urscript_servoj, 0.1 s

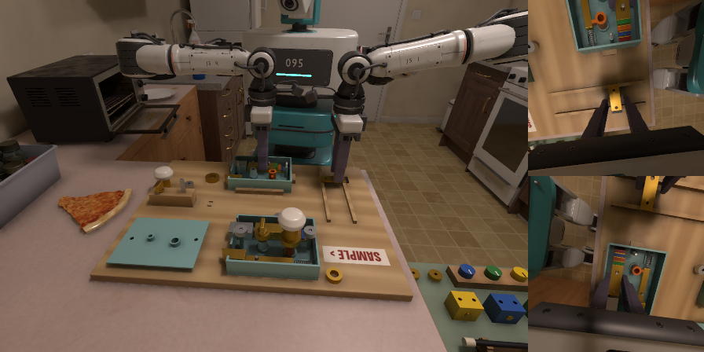R joints 99 25 -90 123 99 -88 0, 312 -52 951, 0 1 -100, 99 15 0, 25. L joints 116 43 -108 131 104 -78 2, 322 148 950, 0 0 -100, -99 -15 0, 37. Torso joints 342. Base. Camera 968 95 1331, -83 -18 -53, -22 98 0
servoj([1.7289, 0.4341, -1.5685, 2.1525, 1.7262, -1.5427, -0.0047]) # right
rq_move(205) # right
servoj([2.0201, 0.7448, -1.8856, 2.2850, 1.8177, -1.3643, 0.0417]) # left
rq_move(181) # left
set_torso([0.342])
set_base([0.000, 0.000, 0.0000])

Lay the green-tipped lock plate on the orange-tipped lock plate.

servoj([1.7294, 0.4347, -1.5681, 2.1549, 1.7263, -1.5426, -0.0029]) # right
rq_move(176) # right
servoj([2.0022, 0.7440, -1.8978, 2.2877, 1.7916, -1.3528, 0.0472]) # left
set_base([0.000, 0.000, 0.0002])
